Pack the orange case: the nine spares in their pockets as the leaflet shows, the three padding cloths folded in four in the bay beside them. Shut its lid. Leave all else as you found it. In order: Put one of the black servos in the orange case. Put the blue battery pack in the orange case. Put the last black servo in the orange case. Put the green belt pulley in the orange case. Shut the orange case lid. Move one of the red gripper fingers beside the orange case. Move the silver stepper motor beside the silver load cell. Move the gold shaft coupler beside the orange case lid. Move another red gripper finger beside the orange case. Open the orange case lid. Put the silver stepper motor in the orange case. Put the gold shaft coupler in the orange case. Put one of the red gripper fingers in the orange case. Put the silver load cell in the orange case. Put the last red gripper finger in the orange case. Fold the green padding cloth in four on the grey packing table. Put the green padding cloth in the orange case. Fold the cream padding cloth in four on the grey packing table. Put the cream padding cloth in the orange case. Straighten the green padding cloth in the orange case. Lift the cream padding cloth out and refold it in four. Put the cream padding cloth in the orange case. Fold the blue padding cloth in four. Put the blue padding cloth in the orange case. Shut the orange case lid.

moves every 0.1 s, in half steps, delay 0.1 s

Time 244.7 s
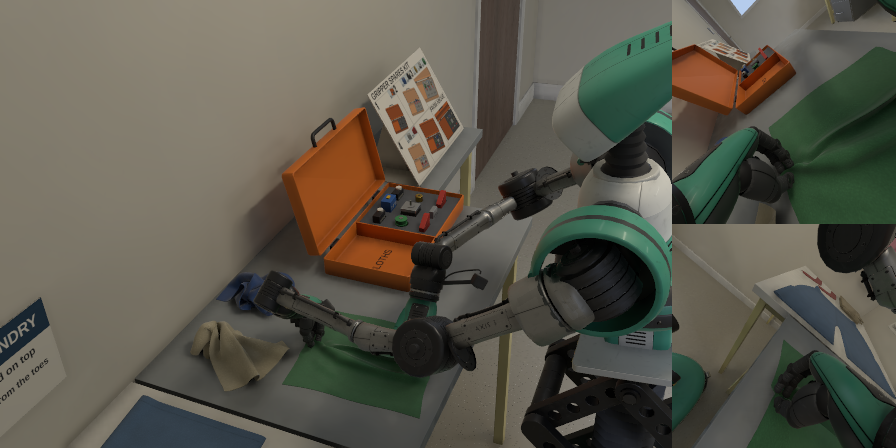C531 R526756537500600500460500408003t515539623i523557624m506558625r490540565l478539558e590707620 L469756561499600500460500409003t515460623i523443624m506442624r490460565l479461559e523703492

Rt501506498l501501497 Lt501492497i499503499r500500497l501500497
R500504500t501512496i499494499m499495498r500500497l501500498 Lt501487495i499505498m500506497r500500497l501499497
Rt502518492i498491497m499492496r500500497l500500498 Lt502484493i499507498m500507497r500500497l501499498
Rt504529485i497485494m499486492 L499504498t504473486i498513495m499513494l500500498
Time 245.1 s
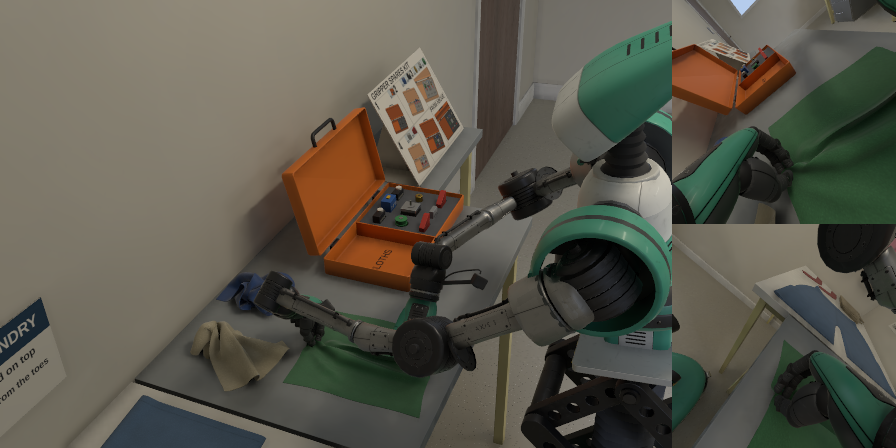C531 R526756537501600500460500408000t515541623i523556624m506556624r491540561l479540555e590707621 L469756561500600500459500409000t516457622i523444624m506445623r490460561l479461556e523703492

Rt505531483i497484493m499484492r499501497l500500498 Lt504471484i497515494m499514493r500500497l500500498
Rt505531483l500501498 L499506498t504470483m499514492r500499497l500500498
R500506500t504532482i497485493m497484491 Li497516493m499514492l500499498
Ri497484493m498484491r500501498 Lt504470482
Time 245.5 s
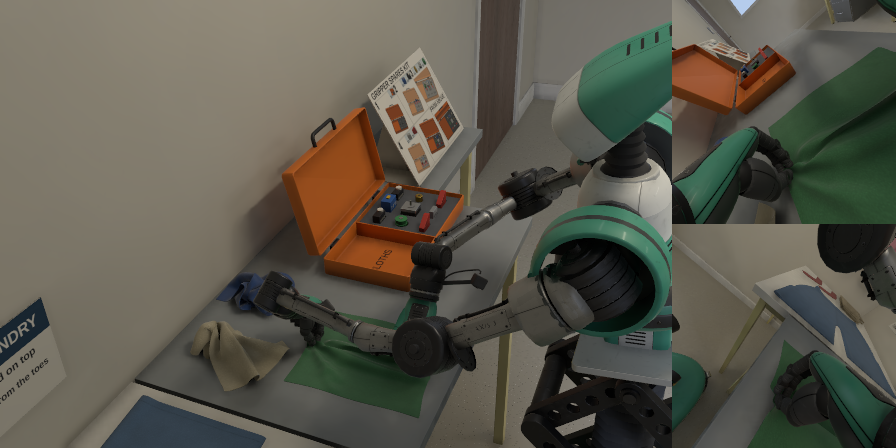C531 R526756537501600500460500408000t516543622i523554624m506554624r490541558l479540553e590707621 L469756561500600500459500409000t516456622i522444624m507447623r491459558l479460553e523703492

Rl500501499 Li498517493r499499499l500499499
Rr500501499 Ll500499499
Rt503532482m497484491r500502499l500501499 Lr499499499
Rm497484491 Lt504469483r500499499l500499499
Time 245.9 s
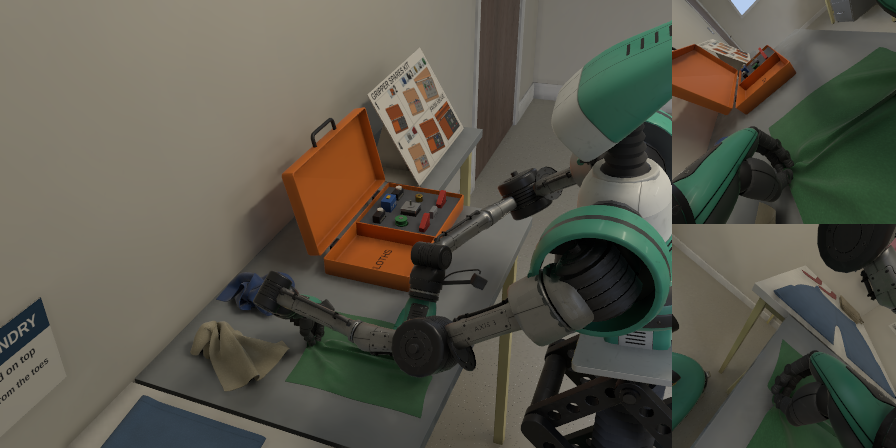C531 R526756537501600500460500408000t517543623i527552624m508554624r490542556l478541551e590707620 L469756561500600500460500409000t516456622i524444624m506447623r490458557l478459552e523703492

hold
Rt503533481 Lm499514492r500499499
Rt503533482m499486492 Lt504469482
Li496518492m499514492
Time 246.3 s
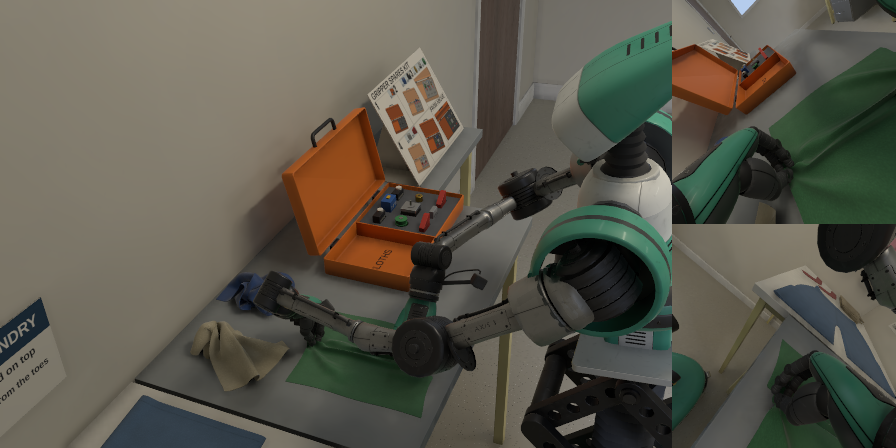C531 R526756537501600500460500408000t517543622i527552624m505551623r490543556l478542551e590707620 L469756561500600500460500409000t516456622i524444625m505448623r490457556l478458551e523703492

R500500500 L501502497
R502492499t503533481m499485492 L501494497
R502480499i492484493 L499480498
R500466500 L500466500
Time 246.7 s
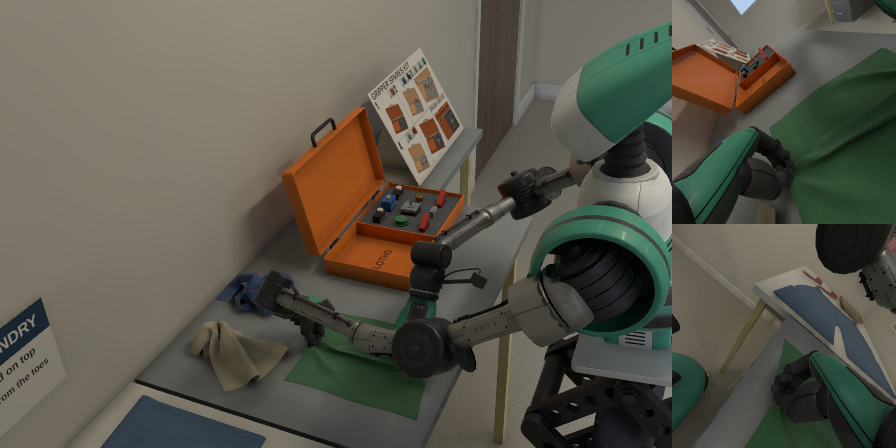C531 R526755537501600500460501408000t518545622i527553624m505550623r490543556l478542551e590707621 L469755560500600500460500409000t517456622i523443625m507449623r490457556l478458551e523704491

R500454500 L500454500m498513493
R502448499t504530482i496482491 L502450499
R502446499 L500448500t504469482
R502446499 L500448500
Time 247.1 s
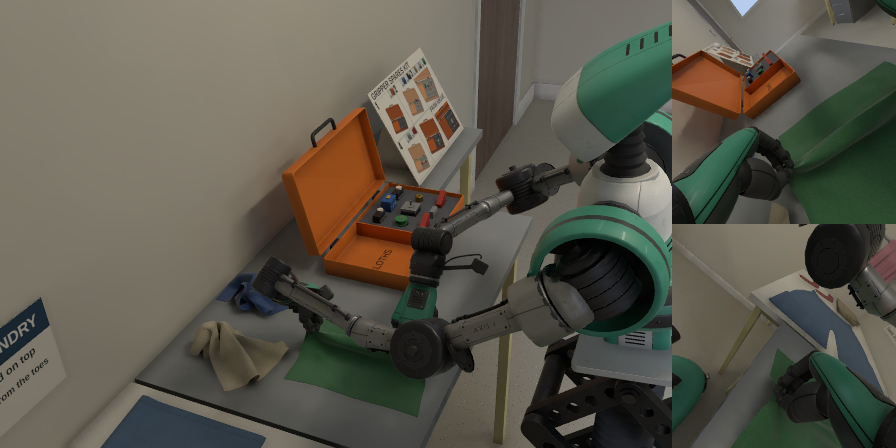C531 R526746537501600500460500408000t516546622i522554625m504549623r490543556l478542551e589704622 L469746561499600500460500409000t517456622i523444625m506449623r490457556l478458551e522703490

R500446500 L500448500
R500446500 L500446500
R500446500 L500446500
R501446497 L502446499
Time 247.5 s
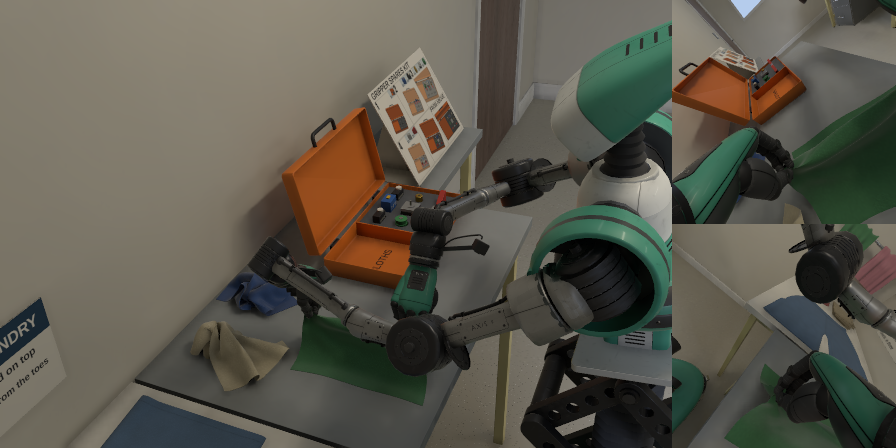C531 R526735537501600500460500408000t516546622i522554625m504549623r490543556l478542551e586701623 L469735561499600500460500409000t517456622i523444625m506449623r490457556l478458551e521700490

R501446497 L502446499
R502448499 L500448500
R500452500 L500454500
R500460500 L500460500
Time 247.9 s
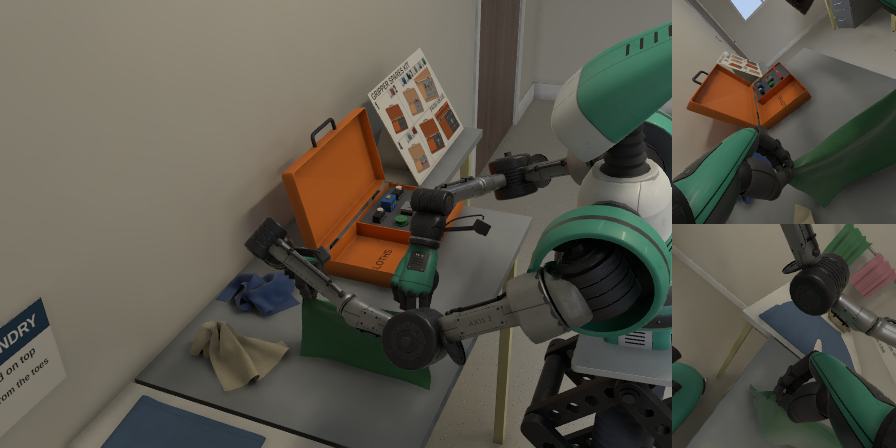C531 R526724537501600500460500408000t516546622i522554625m504549623r490543556l478542551e584697623 L469725561500600500460500409000t517456622i523444625m506449623r490457556l478458551e519697490

R500470500 L502472499
R502480499 L500480500
R502490499 L500490500
R500496500
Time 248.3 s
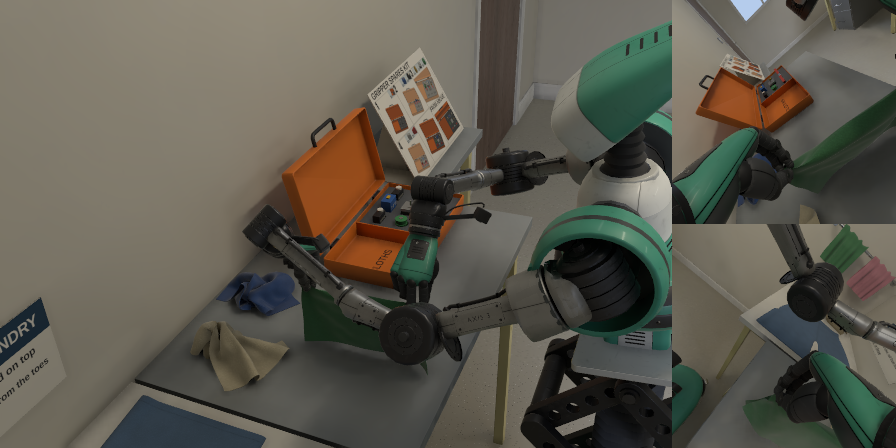C531 R526719537501600500460500408000t516546622i522554625m504549623r490543556l478542551e582695623 L469719561500600500460500409000t517456622i523444625m506449623r490457556l478458551e518695490

hold
hold
hold
hold
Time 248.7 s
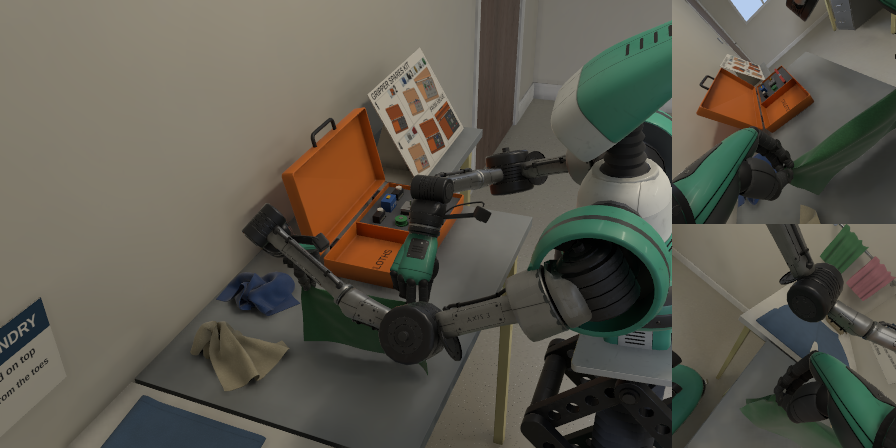C531 R526719537501600500460500408000t516546622i522554625m504549623r490543556l478542551e582694623 L469719561500600500460500409000t517456622i523444625m506449623r490457556l478458551e518695490

hold
hold
hold
hold
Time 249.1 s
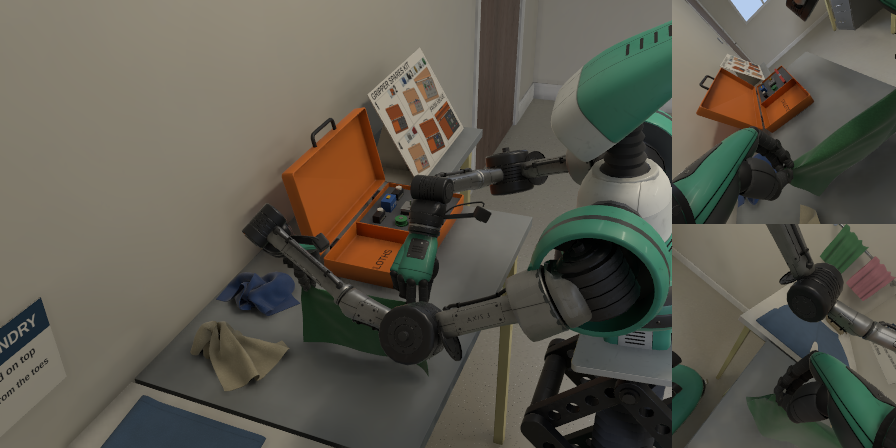C531 R526719537501600500460500408000t516546622i522554625m504549623r490543556l478542551e582694623 L469719561500600500460500409000t517456622i523444625m506449623r490457556l478458551e518695490

hold
hold
hold
hold
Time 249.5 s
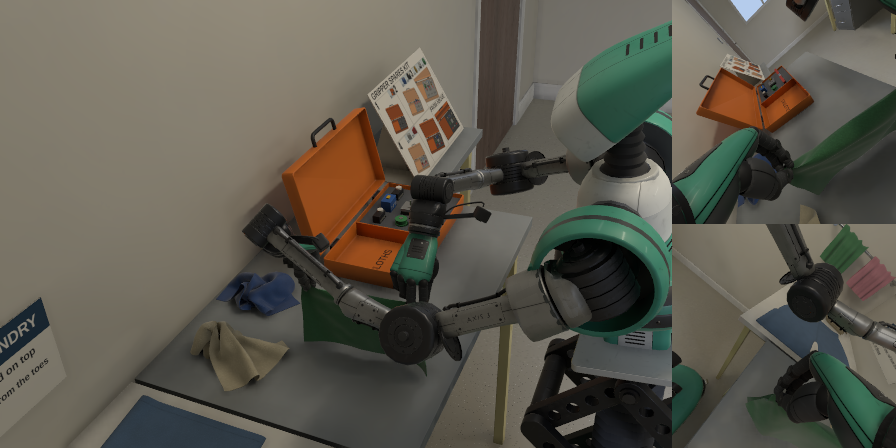C531 R526719537501600500460500408000t516546622i522554625m504549623r490543556l478542551e582694623 L469719561500600500460500409000t517456622i523444625m506449623r490457556l478458551e518695490

hold
hold
hold
hold
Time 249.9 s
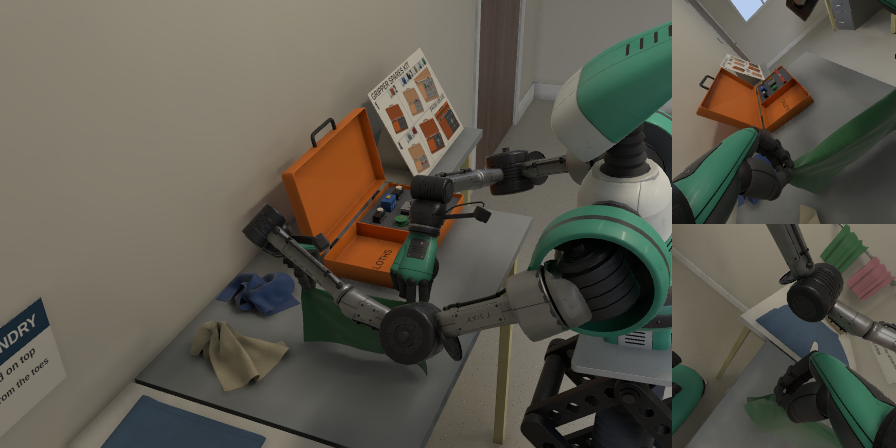C531 R526719537501600500460500408000t516546622i522554625m504549623r490543556l478542551e582694623 L469719561500600500460500409000t517456622i523444625m506449623r490457556l478458551e518695490

hold
hold
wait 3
R503502501 L501502502
R503508503 L502506506
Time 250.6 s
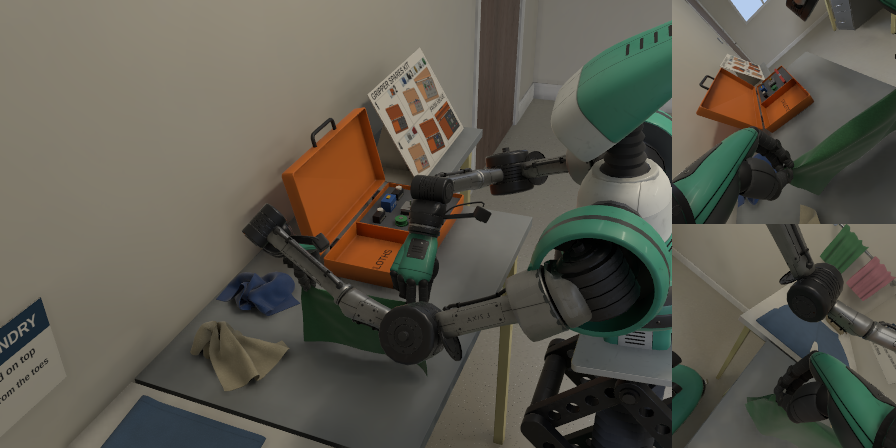C531 R526719537501600500460500408000t516546622i522554625m504549623r490543556l478542551e582694623 L469719561500600500460500409000t517456622i523444625m506449623r490457556l478458551e518695490

R504514507 L506512511
R506518513 L507518514
R510522518 L510522522
R512522523 L511522526
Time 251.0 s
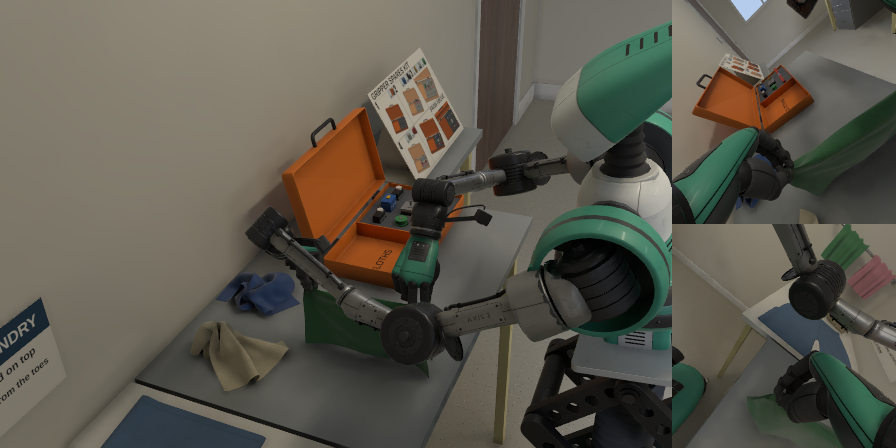C531 R527722538501600500460500408000t516546622i522554625m504549623r490543556l478542551e583695624 L470722563500600500460500409000t517456622i523444625m506449623r490457556l478458551e518695491

R513522527 L512520530
R514520529e527500523 L514518529
R514520529 L514520529
R512520530 L514522529
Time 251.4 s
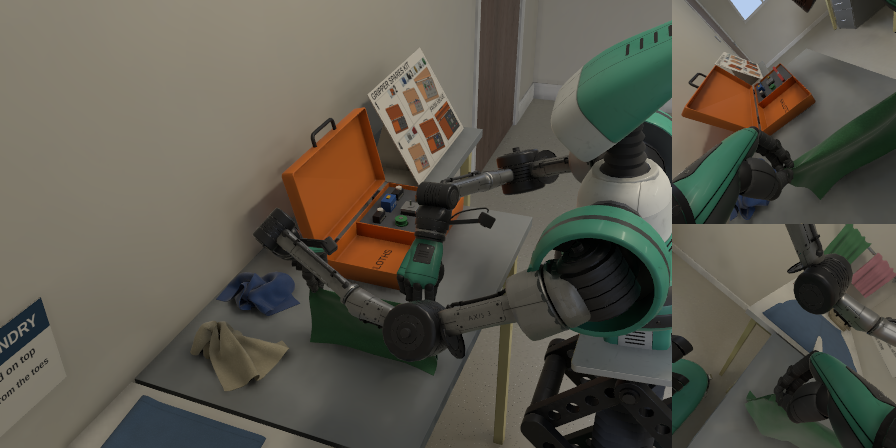C531 R529726544501600500460500408000t516546622i522554625m504549623r490543556l478542551e589697628 L473726569500600500460500409000t517456622i523444625m506449623r490457556l478458551e520697494

R512522528 L514522529
R513524527 L513522527
R513526527 L513524527
R513526527 L513526527
